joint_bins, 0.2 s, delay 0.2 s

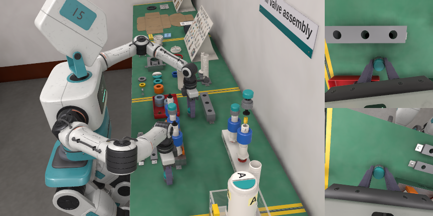R joints 109 49 -124 120 -89 67 60, 382 -217 15, 0 0 -100, -13 99 0, 39. L joints 96 35 -110 79 98 -74 51, 542 221 15, 0 0 -100, 15 -99 0, 39. Torso joints 288. Base. Camera 383 -1107 994, 0 82 -57, 99 -6 -8

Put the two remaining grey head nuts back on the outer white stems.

134 130 132 130 135 134 123 62 133 130 131 131 130 122 124 62 128 128 128 128
